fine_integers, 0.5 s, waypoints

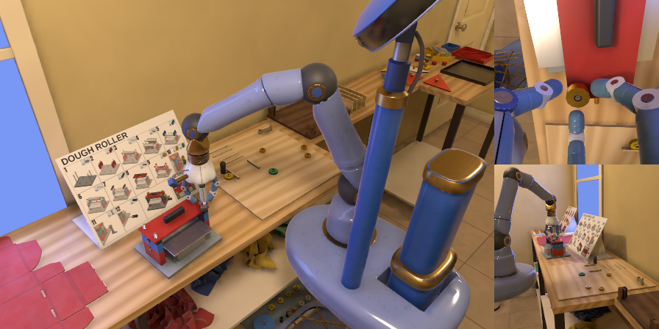R 373 311 139, 0 0 -100, 88 -47 0, 34, tips 0 -25 147, 22 12 146, -22 12 147. Base. Camera -396 796 909, 62 -53 -58, -66 -75 -1
37323,31057,13892,-26928,-16167,-64,3433,0,-2517,14661,2188,1241,14629,-2186,1248,14663,0,0,0

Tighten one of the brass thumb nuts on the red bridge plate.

37337,30953,13941,-14241,-27986,-81,3554,0,-2531,14685,2165,1217,14641,-2219,1296,14679,8,12,0
